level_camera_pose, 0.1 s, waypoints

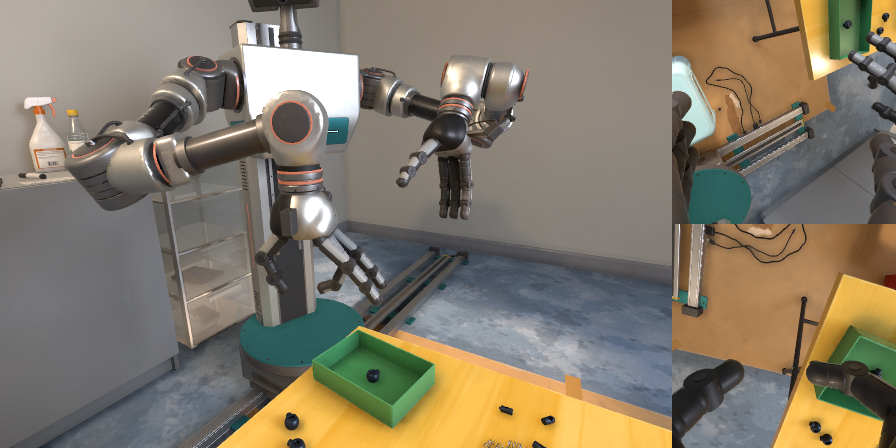R -50 228 474, 0 100 1, 96 0 -27, 43, tips 0 -38 137, 23 102 129, 0 23 131, -23 102 129. L 162 126 623, -34 86 -39, -73 -50 -47, 126, tips 0 76 145, 23 -74 147, 0 -74 147, -23 -74 147. Camera 308, -1 26 96, 100 4 0
R488557369500600501596500473043t500500500i500500500m500500500r500500500 L541531406466586461427450453126t500500500i500500500m500500500r500500500

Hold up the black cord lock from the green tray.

R494557361500600500591500459030t500510492m500496500 L542533401461580454431442457126
